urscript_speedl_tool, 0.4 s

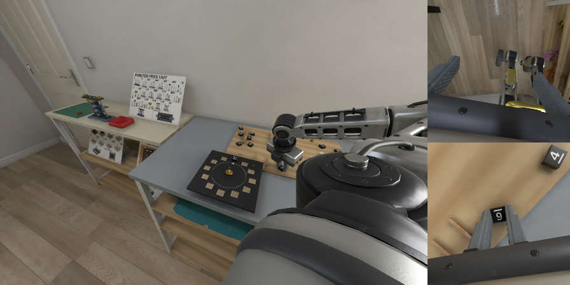R 273 397 414, 29 94 18, 53 0 -85, 21. L -425 108 -88, 0 100 0, 66 0 75, 110. Base. Head -49 34. Camera 425, 0 57 82, 100 0 0

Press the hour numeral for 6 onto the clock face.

speedl(in_tool([0.000, 0.000, 0.000, 0.00, 0.00, 0.00]), a=5) # right
rq_move(255) # right
speedl(in_tool([0.000, 0.000, 0.000, 0.00, 0.00, 0.00]), a=5) # left
rq_move(0) # left
set_base([0.000, 0.000, 0.000])
set_head([0.00, 0.00])
